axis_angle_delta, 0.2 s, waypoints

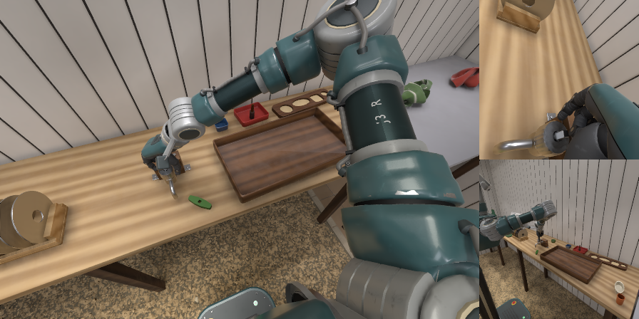R 510 55 107, 1 0 -100, 53 85 0, 36, tips 15 12 124, 15 82 126, 6 43 74, -10 40 66, -21 39 60. Base. Head -21 52. Camera 124 -29 581, 57 -22 -79, -36 -93 0

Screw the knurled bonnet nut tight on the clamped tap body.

position: 0.1 0.0 0.0; rotation: 0.00 0.01 1.00 12.2; gripper: 3.6; thumb: 0.0 0.0 0.0; index: 0.0 0.0 0.0; middle: 0.0 0.0 0.0; ring: 0.0 0.0 0.0; little: 0.0 0.0 0.0
base: 0.0 0.0 0.0
